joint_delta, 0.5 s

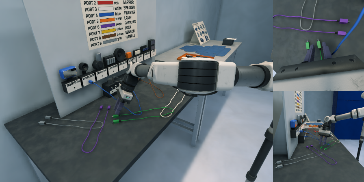R joints -38 101 106 92 -72 -73 -91, 874 3 42, 39 26 -89, 54 -84 -1, 27. Torso joints 645. Base. Camera 572 601 497, 27 -84 -47, -96 -29 -4

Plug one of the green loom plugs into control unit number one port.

R501481516500522516491500 B500500500
